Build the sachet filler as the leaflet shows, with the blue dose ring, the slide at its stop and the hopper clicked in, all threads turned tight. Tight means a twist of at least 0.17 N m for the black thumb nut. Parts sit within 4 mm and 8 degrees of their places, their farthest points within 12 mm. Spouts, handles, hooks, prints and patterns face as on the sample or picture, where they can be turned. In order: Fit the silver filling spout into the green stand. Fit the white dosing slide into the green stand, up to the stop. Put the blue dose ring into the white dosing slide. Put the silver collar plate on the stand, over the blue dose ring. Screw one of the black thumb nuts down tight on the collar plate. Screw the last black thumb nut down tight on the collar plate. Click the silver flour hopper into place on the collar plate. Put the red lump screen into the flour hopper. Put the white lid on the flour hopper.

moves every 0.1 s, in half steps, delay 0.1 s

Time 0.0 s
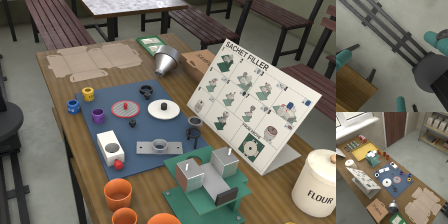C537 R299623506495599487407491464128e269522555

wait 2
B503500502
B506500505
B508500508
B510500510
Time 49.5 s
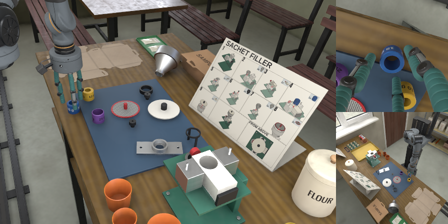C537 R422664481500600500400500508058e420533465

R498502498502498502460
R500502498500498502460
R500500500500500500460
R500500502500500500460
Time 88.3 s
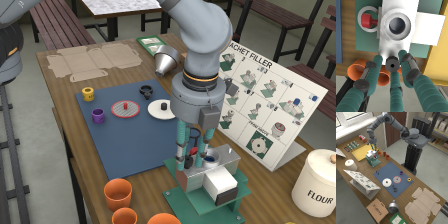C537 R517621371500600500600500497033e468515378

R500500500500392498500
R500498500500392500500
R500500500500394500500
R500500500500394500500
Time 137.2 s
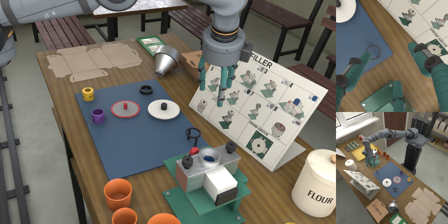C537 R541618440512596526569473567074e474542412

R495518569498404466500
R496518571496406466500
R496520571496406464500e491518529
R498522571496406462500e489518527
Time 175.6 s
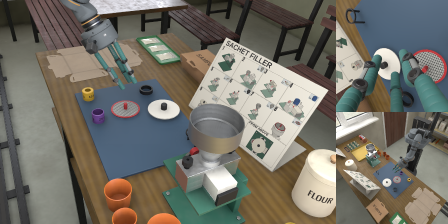C537 R472636473551585486430532436036e404532457

R464568556492476503500
R474560539494482503500
R485546524498490502500
R495530511
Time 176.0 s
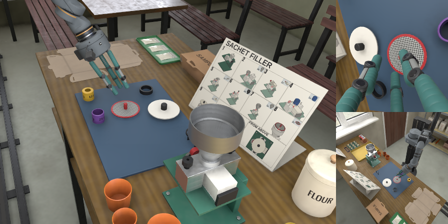C537 R465650484551585489440526424036e403542465

R498516502502498500500
R500508498
R500502500
hold
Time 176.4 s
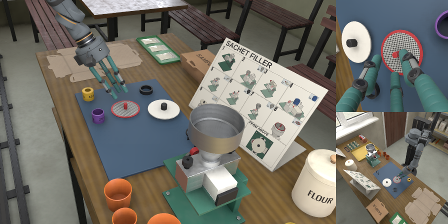C537 R464654484551585490441526424036e403544465

hold
R506512499
R512526499
R520536496
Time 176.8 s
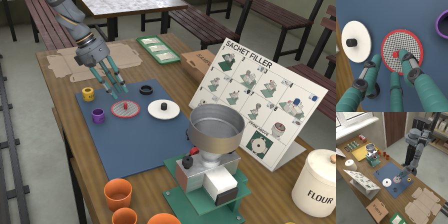C537 R465655484551585490441526424036e404547465

R524540495
R520534496
R514526498
R510518499
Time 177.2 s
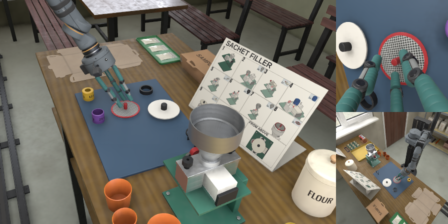C537 R470663483551585490441526424036e408554466

R508512499
R504506498
hold
R500500500
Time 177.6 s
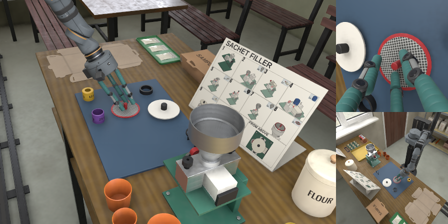C537 R471666483551585490441526424036e409555466

hold
hold
hold
R502500500500500500464
R502502500
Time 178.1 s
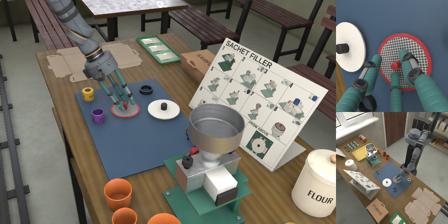C537 R471666483551585490441526424036e409555466

R502502502
hold
hold
hold
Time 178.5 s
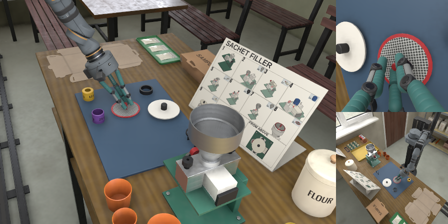C537 R471666483551585490441526424017e410556466

hold
R500498500
R500480500
R502460496
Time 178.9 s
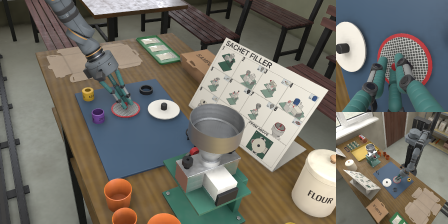C537 R472664483551585490441526424016e409554465

R510440481500504502500
R522426461500510504500
R532424444500514504500
R537426436500516504500e522434459
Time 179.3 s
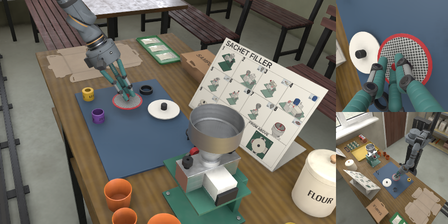C537 R476649476549586488436526428016e412540460

R541428431500516502500
R541430429500516502500
R540432427500518502500
R542432427498518504500
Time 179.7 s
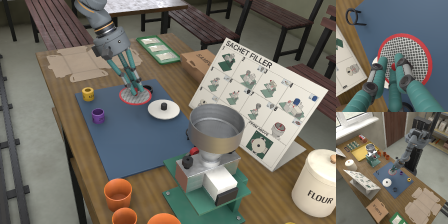C537 R483635462547587484429526435016e415530453

R542434427498518502500
R542434427500518502500
R542434427500518502500
R542436427500516502500
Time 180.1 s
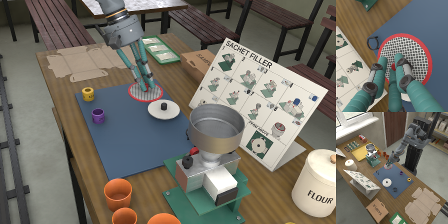C537 R493619444542588477419524447016e422516441

R544436427500518500500
R542434427498518500500
R542434425498518500500
R542436425498518500500
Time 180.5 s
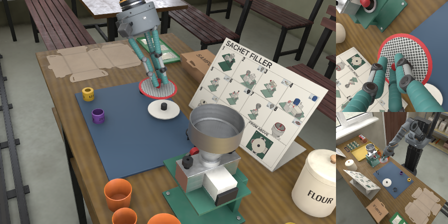C537 R503604428538588471413524458016e427510433

R542436425498518500500e521492468
R544436425500518498500
R544438425498518498500
R544440425498518498500
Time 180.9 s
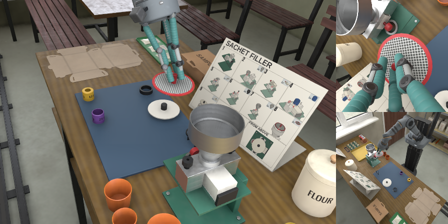C537 R512590411534588466408524470016e432508425

R546444423498518498500
R547446418498518498500
R549450416498518496500
R549460414498518496500
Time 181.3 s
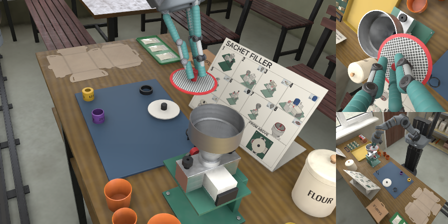C537 R522578393529587461405524483016e442508417

R547486416496518496500
R542512425496518496500
R527532453498512498500
R512538481
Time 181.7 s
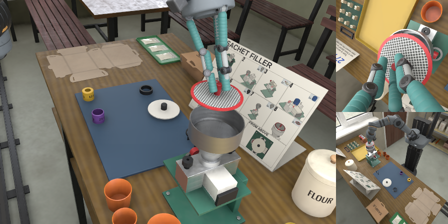C537 R531579378525586456403525495016e453513410

R502530496
R498518500500500498500e497512506
Re496508504
R500502500
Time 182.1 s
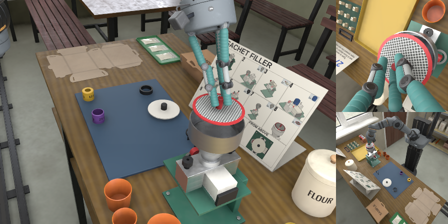C537 R531584377526586455404526495016e453515410

hold
hold
R502504500
R504512498498500498500
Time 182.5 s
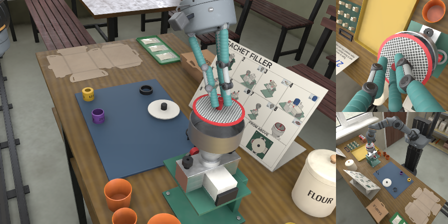C537 R531584377525586455404526495016e453515410

R502524498
R500532500
R498536500
R498540500
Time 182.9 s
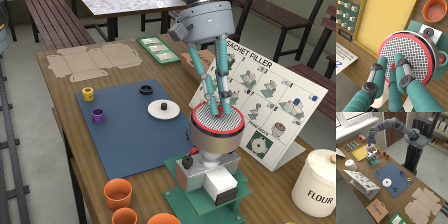C537 R531590377526585454404526494016e454517411

R500540500
R500538500
R500530500
R500518500
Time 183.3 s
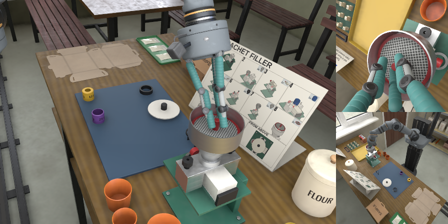C537 R531599377526585454404527494016e455521411

R500508500
hold
hold
R500500500500500500531
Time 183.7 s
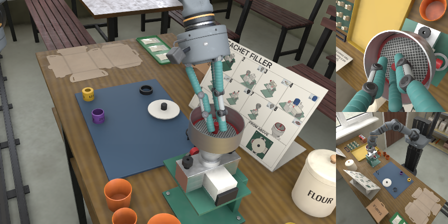C537 R531600377526585454404527494016e455521411

hold
hold
hold
hold
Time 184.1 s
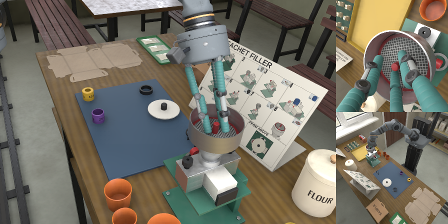C537 R531600377526585454404527494039e455521411

hold
hold
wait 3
R496490504
R493472511
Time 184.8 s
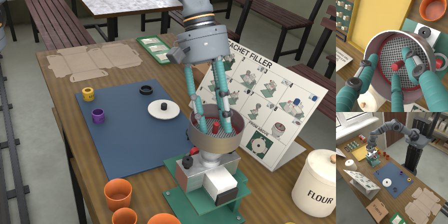C537 R531600377526585454404527495047e455521411

R488450521
R485428532500498500500
R480436555500492502500
R471468580502484504500
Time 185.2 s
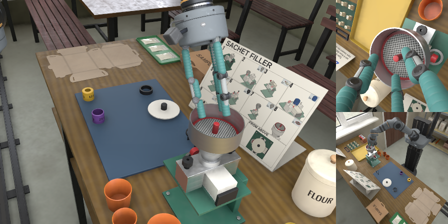C537 R528588383527585455404527493047e450514415

R468502598504478504500
R469526600504474504500e458496541
R470542596502472504500
R472550594502472504500
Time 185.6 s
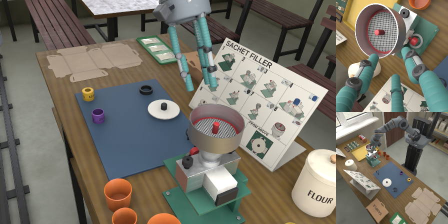C537 R522589403532587463406525477047e440512423

R474554591502474502500
R476558591502474502500
R474560591502472502500
R476562589502472500500
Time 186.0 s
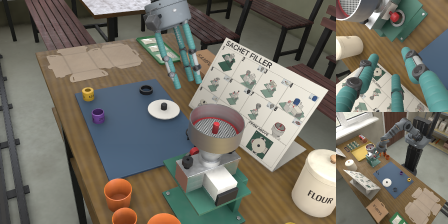C537 R516601424538588471412524458047e436514432

R475562585502474500500
R477562585502474498500
R477564587502472498500
R475566587502472498500e482540538
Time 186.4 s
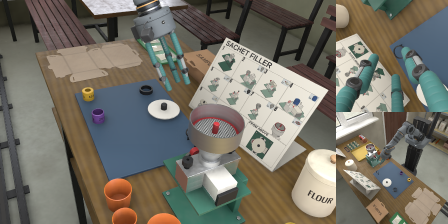C537 R511615443544588479423525441047e433520440

R475566585500472498500
R477564583500474496500
R479566583499474494500
R479568583499474494500
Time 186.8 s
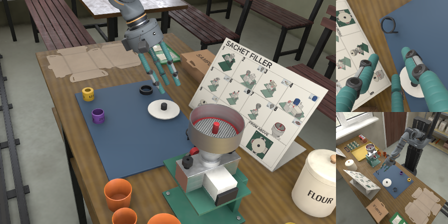C537 R506628459548587487435525428047e430528447

R478568579499476494500
R478566575499476494500
R483560562499480494500
R489550543500486496500
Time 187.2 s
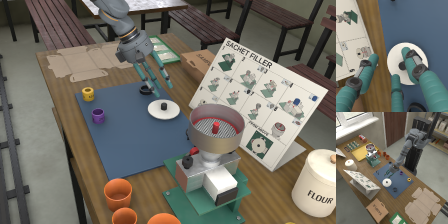C537 R501645479554584497453527416047e426544458

R495536525500492498500
R499522510
R500512502
hold
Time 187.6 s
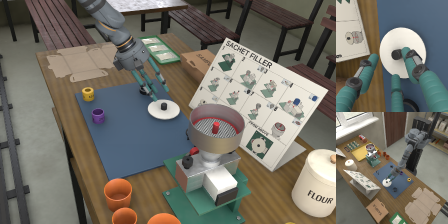C537 R500652484555584499457527414047e425549459

hold
hold
R512516501
R524536501502498500500
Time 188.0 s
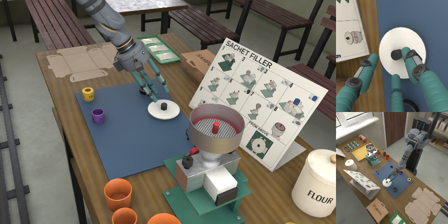C537 R500653484555584499457527414047e425550459

R532546500
R530544501
R520532502
R512520501
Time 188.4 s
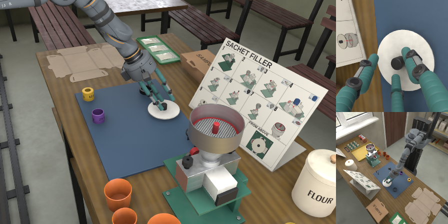C537 R507663484555584500457527414047e432560460

hold
R502502500
hold
hold
R500502500500502500460
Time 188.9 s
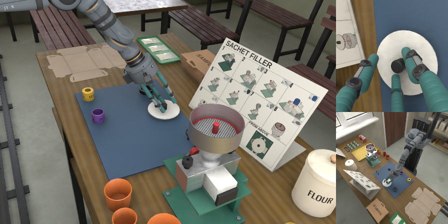C537 R507664484555584500458528414047e433561460

R500504500500502500460
R500504500500500500460
R502500500500500500460
hold
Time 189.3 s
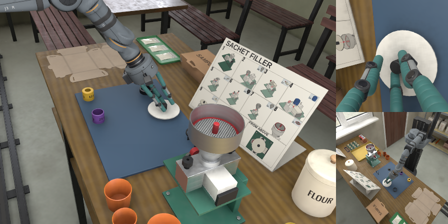C537 R508665484555584500457528414028e433562460

hold
hold
R498496500
R500480500
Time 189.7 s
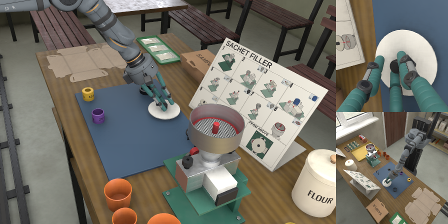C537 R508665484555584500457528414027e433562460

R500458500
R503432490
R506412477500502500500
R510406459
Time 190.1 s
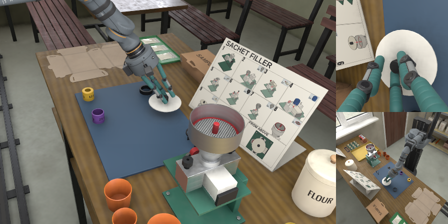C537 R508651482555583500457528414027e432549458

R512408444500504500500e496418462
R515412434e497424456
R516416430498504502500
R518420424498504502500
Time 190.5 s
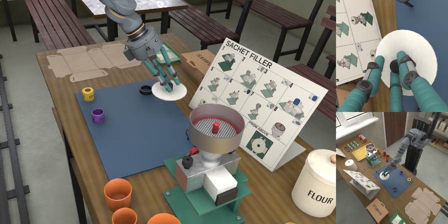C537 R511631468555583499455529415027e431531448

R520424421498504500500
R519426419500504500500
R519428417500504502500
R519430415500504502500
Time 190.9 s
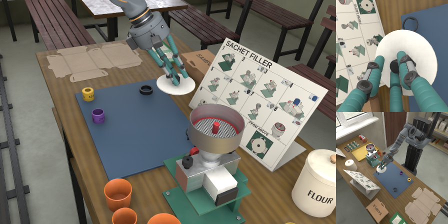C537 R515614451555583497453528416027e432516437

R521432413500506500500
R521434415
R521434415498504502500
R521434413500504502500
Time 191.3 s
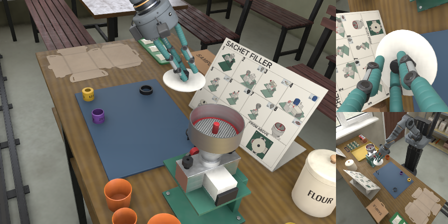C537 R519601435555583496451528418027e432507428

R522436411500504500500
R522436411500504500500e494478446
R520438411500504500500
R520440411500504500500
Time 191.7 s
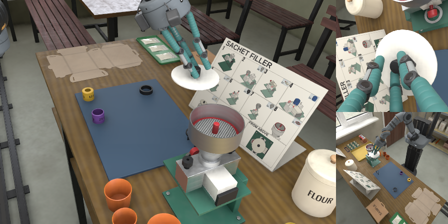C537 R523587415555583494448528419027e431499415

R524444407500504500500
R526450405500504500500
R524460403500504500500
R522482405500504498500
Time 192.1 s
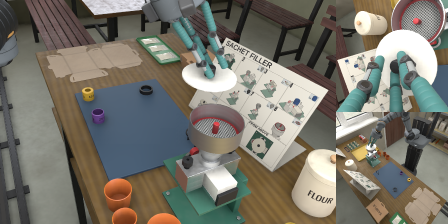C537 R529575392554584492445528421027e432497401

R521506413500504498500
R514530440
R505540471500502500500
R499534492
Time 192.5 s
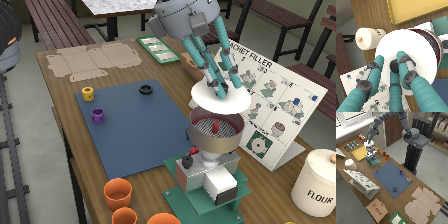C537 R532580378554584491444528422027e437497393

R498520500
hold
hold
hold
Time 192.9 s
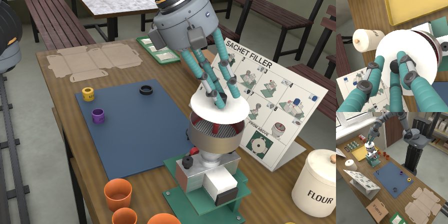C537 R532582378554583491443528423027e438498393

hold
R500504498
R502512496498500500500
R502520496
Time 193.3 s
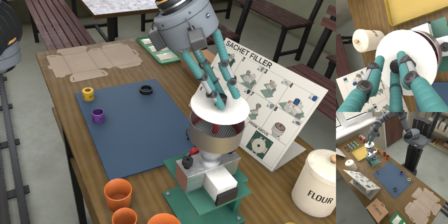C537 R532583378554583491443528423027e438498393

R500526498
R500526500
R498522500
R500514500
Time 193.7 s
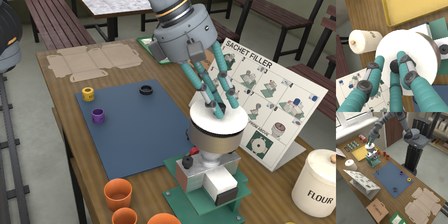C537 R532589377554583490443527422027e441499393

R502506502
R498502502
R496500500
R498500498
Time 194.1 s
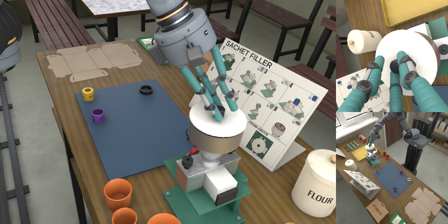C537 R532590378554583490443528422027e441499393

R500500496
R502504498
R500508502
R500506502
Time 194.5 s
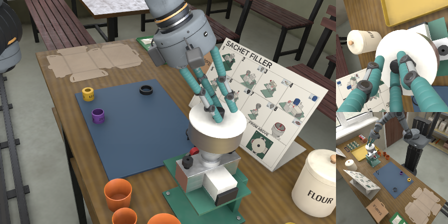C537 R532591377554583490443528422027e441499393

hold
hold
R500500500500500500531
hold
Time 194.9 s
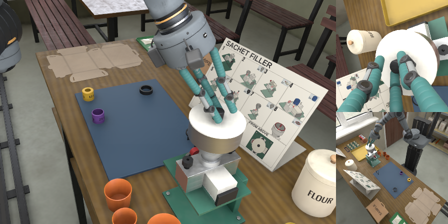C537 R532591377554583490443528422027e442500393

hold
hold
hold
hold
